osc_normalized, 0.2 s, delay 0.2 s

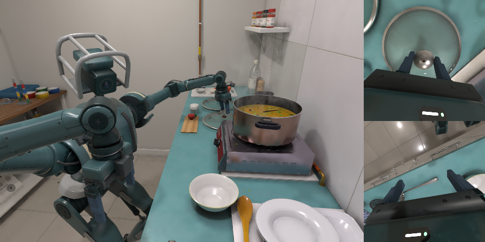R 325 -347 1046, 0 0 -100, 0 100 0, 110. L 450 562 927, 16 13 -98, 63 -78 0, 50. Base. Camera 603 -660 1411, -30 86 -41, 95 32 -3

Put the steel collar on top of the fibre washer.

[0.000, 0.000, 0.000, 0.000, 0.000, 0.000, -1.00, -0.007, 0.008, -0.015, 0.000, 0.000, 0.000, 0.27, 0.000, 0.000, 0.000]
